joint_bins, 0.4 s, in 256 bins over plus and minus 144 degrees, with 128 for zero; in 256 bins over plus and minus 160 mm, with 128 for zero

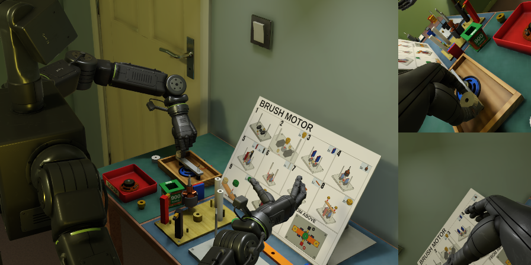R joints -6 52 -3 124 35 -6 114, 505 -220 250, 43 89 16, 90 -43 1, 81, tips 13 -10 103, 18 89 104, 3 90 105, -11 90 102, -24 88 86. L joints 83 55 -101 70 131 -70 -93, 523 309 54, 0 0 -100, 8 100 0, 10, tips 14 -23 104, 13 -55 105, 5 -37 53, -8 -35 47, -18 -35 43. Torso joints 672. Base. Camera -99 -1059 884, 40 80 -45, 90 -45 0

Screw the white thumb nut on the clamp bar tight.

128 128 128 128 128 128 128 255 128 128 128 128 128 128 128 128 128 128 128 128 128 128 128 129 129 128 130 128 129 129 39 129 142 132 126 111 133 128 128 128 128 129 128 128 129 128 128 128 128 128
